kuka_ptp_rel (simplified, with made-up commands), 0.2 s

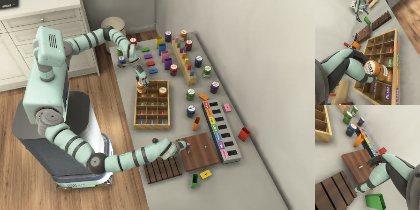R joints 78 64 -48 59 116 -78 0, 674 -359 983, 0 0 -100, 87 50 0, 72, tips 12 -3 105, 18 81 105, 3 82 105. L joints 78 55 -48 110 101 -84 44, 517 74 993, 0 -1 -100, -64 77 0, 39, tips 13 -13 104, 18 -65 105, 3 -64 105. Torso joints 199. Base. Camera 521 -878 2158, 5 56 -82, 100 -9 0

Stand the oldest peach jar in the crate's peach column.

R: PTP_REL {A1 -0.08, A2 0.00, A3 0.02, A4 -0.01, A5 0.01, A6 0.05, A7 -0.07}
R: GRIP(72.1)
L: PTP_REL {A1 -4.24, A2 -1.34, A3 -0.46, A4 0.34, A5 -4.91, A6 2.30, A7 -1.33}
L: GRIP(24.7)
